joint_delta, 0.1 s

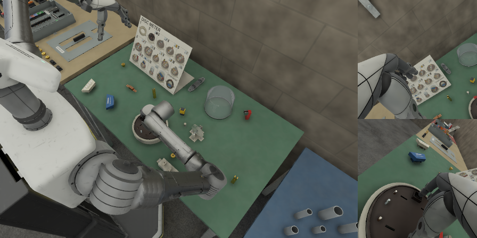R joints 39 28 -71 120 43 -61 3, 416 76 65, 1 1 -100, 5 100 1, 68, tips 9 -6 134, 17 109 135, 7 47 73, -11 44 65. L joints 91 81 -43 127 -88 97 -112, 438 216 531, 0 0 -100, -100 0 0, 104, tips 9 10 133, 25 -112 135, 6 -113 135, -11 -113 131. Torso joints 873. Base. Camera 80 -446 1044, 39 37 -84, 69 -73 1

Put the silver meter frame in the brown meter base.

R502502502506502496503499t500501499i499496500m500500507r500499506 B500500500
